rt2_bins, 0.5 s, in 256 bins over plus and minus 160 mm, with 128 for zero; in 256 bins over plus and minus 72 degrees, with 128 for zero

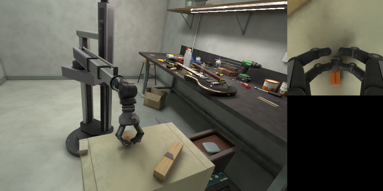R 527 768 20, 31 32 -89, 71 -71 0, 12, tips 18 -14 130, 18 14 130, -18 14 131, -18 -14 131. Camera 1011 1003 520, -84 -35 -42, -43 90 11

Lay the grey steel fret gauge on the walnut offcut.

0 128 128 128 128 128 128 254 128 133 129 128 121 128 128 126 128 128 130 128
